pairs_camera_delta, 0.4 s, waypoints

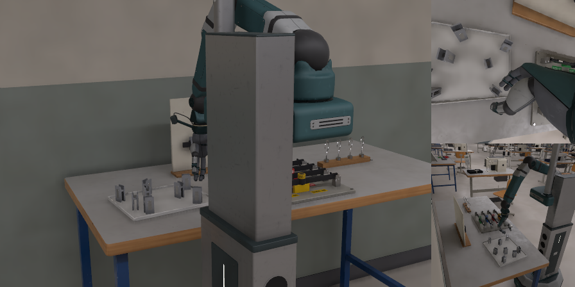R -64 99 1716, -10 91 -39, 15 40 90, 44, tips 15 17 124, 21 77 126, 4 76 125. Base. Camera 593, -1 -97 -23

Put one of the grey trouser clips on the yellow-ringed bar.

position x=+3 y=+57 z=+11 rotation rx=+0.1 ry=-0.5 rz=-0.1 grip=+1 thumb thumb_x=+0 thumb_y=+0 thumb_z=+0 index index_x=+0 index_y=+0 index_z=+0 middle middle_x=+0 middle_y=+0 middle_z=+0 | base forward=+0 left=+0 turn_left=+0.0
